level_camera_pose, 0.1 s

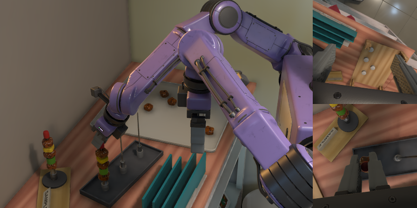R -185 895 1149, -42 86 28, 55 0 83, 17. L 76 686 902, 0 100 0, -11 0 -99, 94. Base. Camera 1089, -1 56 83, 100 3 0
R454724537458586528555500583017 L519672475500600500489500401094 B500500500

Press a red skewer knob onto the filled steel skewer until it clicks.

R453727538459587528555500583000 L518672476500600500489500401094
